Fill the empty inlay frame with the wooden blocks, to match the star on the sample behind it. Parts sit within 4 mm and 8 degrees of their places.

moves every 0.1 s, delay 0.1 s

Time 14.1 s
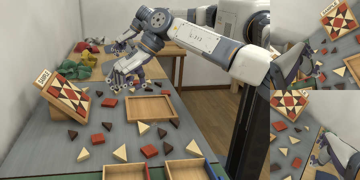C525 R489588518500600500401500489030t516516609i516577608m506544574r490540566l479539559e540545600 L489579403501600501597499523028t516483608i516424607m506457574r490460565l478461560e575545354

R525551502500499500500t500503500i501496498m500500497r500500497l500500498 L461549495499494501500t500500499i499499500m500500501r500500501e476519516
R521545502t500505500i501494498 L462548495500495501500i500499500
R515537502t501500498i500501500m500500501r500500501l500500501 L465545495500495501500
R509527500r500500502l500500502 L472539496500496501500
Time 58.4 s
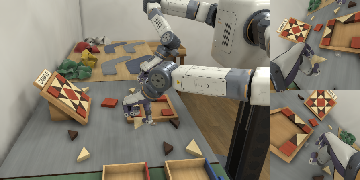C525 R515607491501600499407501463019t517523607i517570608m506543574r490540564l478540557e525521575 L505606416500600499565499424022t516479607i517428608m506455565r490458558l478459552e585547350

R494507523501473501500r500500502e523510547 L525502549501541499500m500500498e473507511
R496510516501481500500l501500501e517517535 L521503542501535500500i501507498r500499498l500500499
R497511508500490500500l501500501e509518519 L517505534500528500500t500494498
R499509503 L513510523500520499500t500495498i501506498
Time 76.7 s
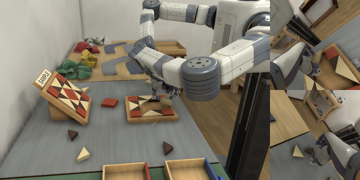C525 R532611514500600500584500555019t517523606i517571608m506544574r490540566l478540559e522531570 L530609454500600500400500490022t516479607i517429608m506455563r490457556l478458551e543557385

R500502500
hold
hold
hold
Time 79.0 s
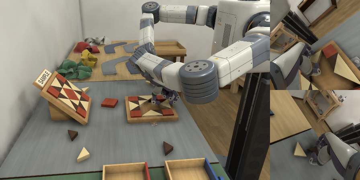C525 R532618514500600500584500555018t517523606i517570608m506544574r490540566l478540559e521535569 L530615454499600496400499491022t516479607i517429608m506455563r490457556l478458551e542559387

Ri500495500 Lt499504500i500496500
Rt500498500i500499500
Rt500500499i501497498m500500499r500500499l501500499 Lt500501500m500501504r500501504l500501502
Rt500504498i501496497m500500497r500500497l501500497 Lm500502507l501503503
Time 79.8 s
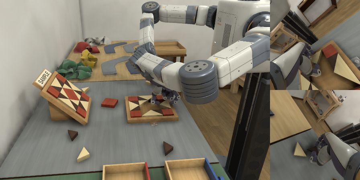C525 R532616514500600500584500555013t517527607i518566608m506544570r490540563l479540556e521534569 L530614454499600496400499491026t516482607i517425608m506457572r490459563l478461556e542558387

R498472479500478499500m500500497r500500497l500501498 L481474490500477500500m500500502r500500502
R497476464500465500500 L470479483501465500500r500501503e513489477
R496488455501457500500m500500497r500501497l500501498 L463489477501457500500r500501501l500500502e517491474
R495498453501453500500 L461498476501453500500r500501501e519494474
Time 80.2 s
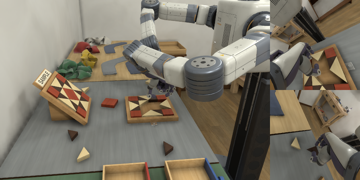C525 R531606504501600500559500581013t517527607i518566608m506544567r490540560l479541554e518529552 L521604449500600497410499455026t516482606i517425608m506457574r490459565l479461558e547554378

R495501453500452500500 L461501478500452501500
R495500454499452500500m500501498r500501498l500501498e503493447 L461500479500453501500
R496500454499452500500e505496454 L460500478501452501500
R496500454499453501500e504515466 L461500477501452501500
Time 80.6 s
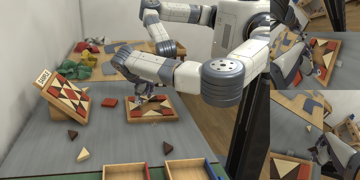C525 R529606484501600500492500600013t517527607i518566608m506544564r490541557l478541552e518528528 L505604440502600498460499408026t516482606i517425608m506457574r490460566l479461559e555553369

R496501456499455501500m500501499r500501499e502533479 L461500477500452502500e510499489
R495502462499460500500e502535486 L460500478500452502500e514495487
R496504469499467500500e502528492 L461501479500452502500
R497507478499476501500e502524496 L461501478500452502500
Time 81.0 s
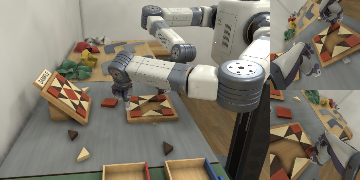C525 R527607466502600501436500577014t517527607i518566608m506545563r490542556l478542551e519540521 L488604430502600500528499404026t516482606i517425608m506457574r490460566l479461559e560551364

R499510487499486501500e502518497 L461500478500452502500
R499509495e501512500 L461500478500452501500
R500505499500498500500 L460500479499452501500
L461501480499453501500
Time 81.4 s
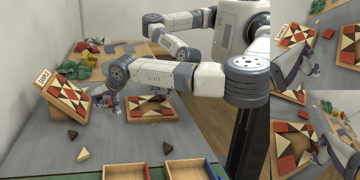C525 R527610461501600501423500564014t517527607i518566608m506545563r490542556l478542551e520545520 L472604421502600501583499445026t516482606i517425608m506457574r490460566l479461559e559547364

L461500480499452502500
L462500479498454501500
L462501480498455501500
L467506484498461501500
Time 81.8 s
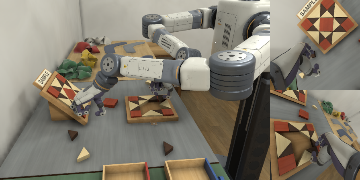C525 R527610461501600501423500563014t517527607i518566608m506545563r490542556l478542551e520545520 L458604413501600501600499501026t516482606i517425608m506457574r490460566l479461559e553547370

L474514488499469501500
L484518492499480500500
L493516496498490500500e492503513
R500500500 L498512499
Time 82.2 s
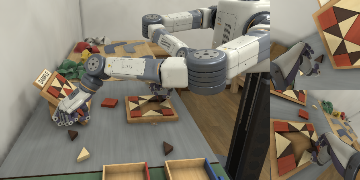C525 R527610462501600501423500563014t517527607i518566608m506545563r490542556l478542551e520545520 L446609407500600501588499547026t516482606i517425608m506457574r490460566l479461559e543550382

hold
hold
hold
hold
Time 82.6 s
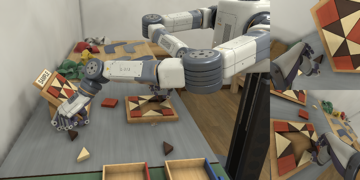C525 R527610462501600501423500563014t517527607i518566608m506545563r490542556l478542551e520545521 L446611407500600500588500547026t516482606i517425608m506457574r490460566l479461559e543550383

hold
R499501499498501500500e499505505 L501503500t501495500i500505500
R498502499496502500500e499510508 L501507500501501500500
R498504500496502500500e500513507 L501510500
R499504500e501513504 L500512500t500501500i500501499
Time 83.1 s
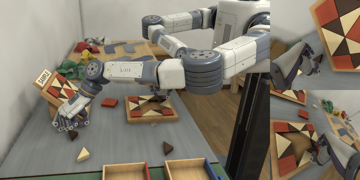C525 R526610461501600497424503565014t517527607i518566608m506545563r490542556l478542551e520548523 L446613407500600500588500547020t517478606i517429608m506457574r490460566l479461559e543552383

R500506500 L500511500t500499499i501503498m500500498r500500498l500500498
R500507500 L500509500t499503500i500501500m500499500r500499500l501500500
R501507500 L500505500t500499500i501503500m500500499r500500499l500500499
R501505500 L500503501i499498501m500500501r500500501l500500501
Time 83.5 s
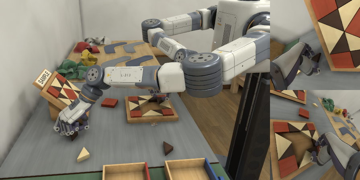C525 R526613461501600496424503565014t517527607i518566608m506545563r490542556l478542551e520551523 L446617407500600500588500547019t517478606i517431607m506456573r490460565l479461558e543553383

R502503501 Ll500500501
R502502501
R502501501 Li500499500
hold
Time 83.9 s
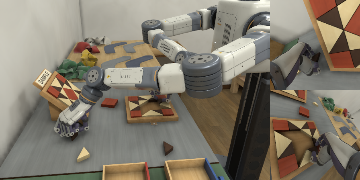C525 R527614461501600496424503565014t517527607i518566608m506545563r490542556l478542551e520552523 L446618407500600500588500547019t517477606i517429608m506456574r490460566l479461560e543554383

hold
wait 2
Rt500503499i500496499 Lt501495500i501505500
Rt500500499i500499500 L500500499
Rt500498500i500502500 Li500505500
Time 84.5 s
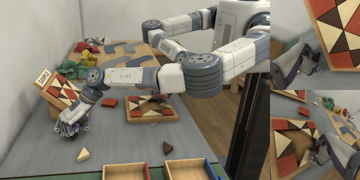C525 R527614461501600496424503565014t517527607i517566608m506545563r490542556l478542551e520552523 L446618407500600500588500547014t517474606i518433608m506456574r490460566l479461560e543554383

Rt500495500i500505500 Lt500498500i500505500
Lt499502499i500501499
Rt500498500m500499505r500500503l500498504 Lt500499499i501503498m500500498r500500498l500500498
Lt500496498i501505497m500500497r500500497l501500497
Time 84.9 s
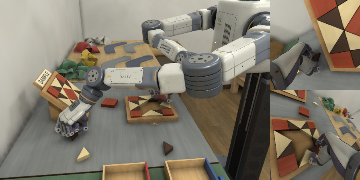C525 R527614462501600496424503565021t517522607i517570608m506545563r490542556l478542551e520552523 L446618407500600500588500547014t517474606i517434608m506456574r490460566l479461560e543554383

Rm500499505r500500503 Lm500500497
R500495500 L500495500t500494498i501506498m500500497r500500497l501499497
R500487501500501500500r500499501l501500501 L500486500i501507498m500500497r500500497
R498481508500509500500m500500502r500500502l501500502e497487504 L506475503500506500500m500500497l500500498
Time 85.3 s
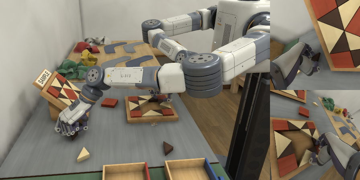C525 R527613461501600496424503565020t517523607i517571608m506544569r490542560l478540555e520552523 L446616407500600500588500547013t518473607i518434607m506456570r490460562l479460556e543553383

R497480520500522500500m500499504r500500502e496478506 L518467508500517500500m500500497r500500497l500500498
R495484529501534500500r500500502e495471510 L531470514500529500500
R494492535501541499500m500500503r500500502l500500502e495468515 L541484520500539500500m500500497r500499497l500499498
R493498538501544499500m500500502 L547496523500545500500
